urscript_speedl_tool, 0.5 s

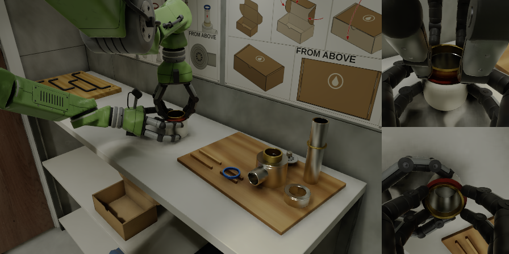R -53 353 802, -2 100 1, 99 2 14, 41, tips 19 -28 146, 18 28 146, -18 28 146, -18 -31 146. L -57 394 802, 95 26 19, 19 1 -98, 56, tips 19 37 146, 18 -36 146, -18 -36 146, -18 38 146. Base. Camera 426, -1 45 89, 100 3 0

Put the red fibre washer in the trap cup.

speedl(in_tool([-0.001, 0.000, 0.000, 0.00, 0.00, 0.02]), a=5) # right
rq_move(142) # right
set_thumb([0.000, -0.036, 0.006]) # right
set_index([0.000, 0.049, 0.010]) # right
set_middle([0.000, 0.049, 0.010]) # right
set_ring([0.000, -0.047, 0.008]) # right
speedl(in_tool([0.000, 0.000, 0.000, 0.00, 0.00, 0.00]), a=5) # left
rq_move(171) # left
set_thumb([0.000, 0.000, 0.000]) # left
set_index([0.000, 0.000, 0.000]) # left
set_middle([0.000, 0.000, 0.000]) # left
set_ring([0.000, 0.000, 0.000]) # left
set_base([0.000, 0.000, 0.000])
